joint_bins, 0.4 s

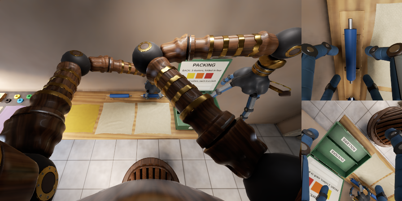R joints -39 89 78 138 82 99 -10, 432 -398 401, 0 0 -100, 0 100 0, 195, tips 0 -110 179, 109 0 179, 0 109 179, -109 0 179. L joints 15 83 -115 86 -107 62 -57, 715 -21 79, 17 0 -98, -70 -70 -12, 91, tips 0 55 179, 56 0 179, 0 -56 179, -56 0 179. Torso joints 461. Base. Head 0 56. Camera 109 0 873, 55 0 -83, 0 -100 0

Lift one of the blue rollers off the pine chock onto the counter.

128 128 128 128 128 128 128 255 128 128 128 128 128 128 128 128 128 128 128 128 126 124 126 121 127 125 125 104 128 125 128 123 128 128 128 133 128 133 128 127 128 128 128 128 128 128
